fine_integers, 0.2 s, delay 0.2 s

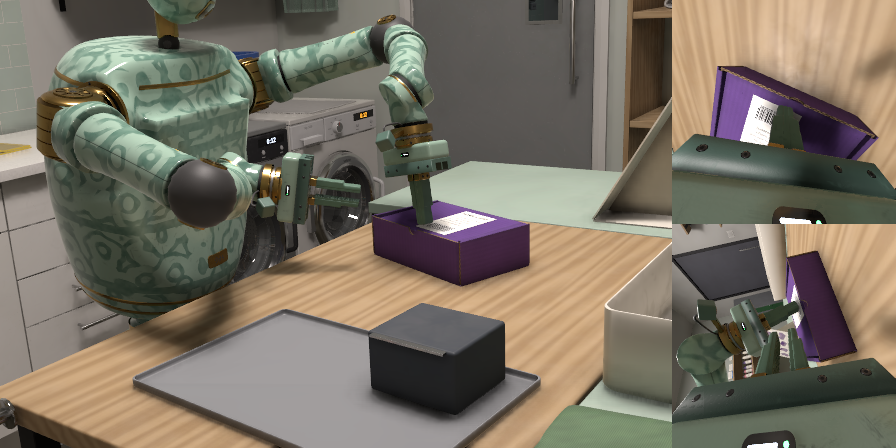R 435 19 130, 91 38 -17, -15 -8 -99, 13. L 546 60 90, 18 -13 -98, -92 34 -21, 0. Base. Camera 1077 -1191 459, -47 84 -26, 88 47 -6
43498,1883,13012,-15270,9926,-8635,1322,54555,6037,9028,-17418,25082,-3211,0,0,0,0

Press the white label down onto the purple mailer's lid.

43505,1849,12999,-15268,9934,-8636,1322,54581,6049,7872,-17443,25101,-3150,0,6,-4,1
